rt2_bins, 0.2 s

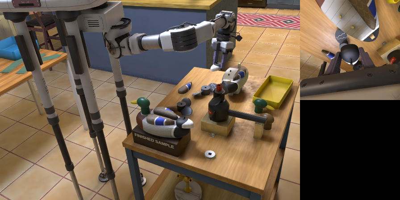R 675 177 983, -11 -18 -98, 70 -71 5, 48. Base. Camera 804 -1153 1635, -31 79 -53, 95 30 -11

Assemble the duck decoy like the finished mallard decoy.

0 148 105 135 121 139 179 168 128 128 128
